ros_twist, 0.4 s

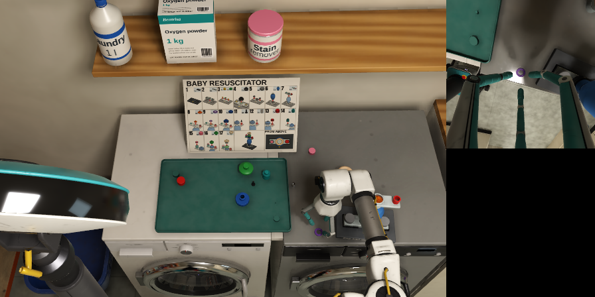R 457 -506 67, -1 0 -100, -19 -98 0, 42, tips 0 -27 200, 24 14 199, -24 14 200. Base. Camera -194 -260 1564, 54 5 -84, 4 -100 -4

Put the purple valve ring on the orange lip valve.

twist: {linear: {x: -0.001, y: -0.001, z: -0.072}, angular: {x: 0.00, y: 0.00, z: 0.00}}
gripper: {position: 0.042}
thumb: {thumb_x: 0.000, thumb_y: 0.000, thumb_z: 0.000}
index: {index_x: 0.000, index_y: 0.000, index_z: 0.000}
middle: {middle_x: 0.000, middle_y: 0.000, middle_z: 0.000}
cmd_vel: {linear: {x: 0.000, y: 0.000}, angular: {z: 0.000}}
